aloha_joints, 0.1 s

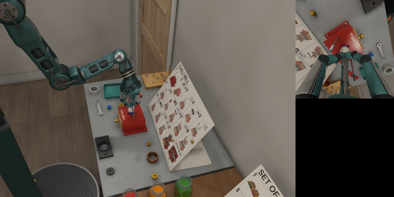R joints 17 13 97 -35 -89 -123, 442 -180 125, 0 0 -100, -17 98 0, 1, tips 0 -9 152, 9 5 152, -7 4 152. Torso joints 812. Base. Camera -74 -985 1025, 45 59 -67, 81 -59 3
[0.303, 0.221, 1.691, -0.611, -1.550, -2.151, 0.01, 0.000, -0.009, 0.152, 0.009, 0.005, 0.152, -0.007, 0.004, 0.152, 0.812, 0.000, 0.000, 0.000]

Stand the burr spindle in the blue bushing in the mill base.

[0.306, 0.229, 1.677, -0.605, -1.550, -2.153, 0.11, 0.001, 0.010, 0.140, -0.016, -0.011, 0.132, 0.017, -0.008, 0.134, 0.812, 0.000, 0.000, 0.000]
